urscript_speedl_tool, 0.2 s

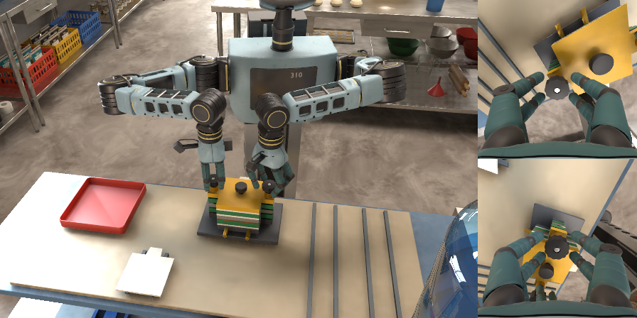R -76 738 871, 0 100 0, -15 0 99, 38, tips 19 -27 131, 19 27 131, -19 27 131, -19 -27 131. L 70 738 846, 0 100 0, -79 0 61, 38, tips 18 27 131, 19 -27 131, -19 -28 131, -19 27 131. Base. Camera 897, -1 61 79, 100 1 0

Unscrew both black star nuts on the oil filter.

speedl(in_tool([0.000, -0.001, 0.003, 0.01, -0.01, 2.25]), a=5) # right
rq_move(167) # right
set_thumb([0.000, 0.000, 0.000]) # right
set_index([0.000, 0.000, 0.000]) # right
set_middle([0.000, 0.000, 0.000]) # right
set_ring([0.000, 0.000, 0.000]) # right
speedl(in_tool([0.000, -0.001, 0.002, -0.03, 0.02, 2.22]), a=5) # left
rq_move(168) # left
set_thumb([0.000, 0.000, 0.000]) # left
set_index([0.000, 0.000, 0.000]) # left
set_middle([0.000, 0.000, 0.000]) # left
set_ring([0.000, 0.000, 0.000]) # left
set_base([0.000, 0.000, 0.00])
